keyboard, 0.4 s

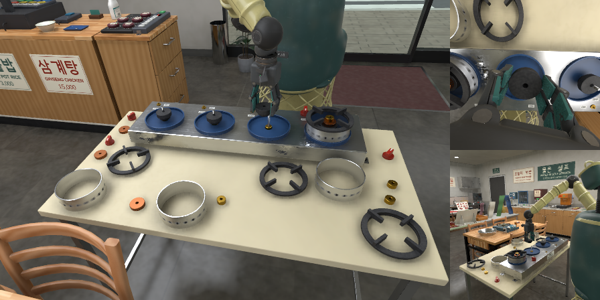R 102 484 828, -1 100 1, -88 -1 47, 56. Base. Camera 665, -4 62 78, 100 6 0

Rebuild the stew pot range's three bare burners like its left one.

> d14 f5 w19 x10
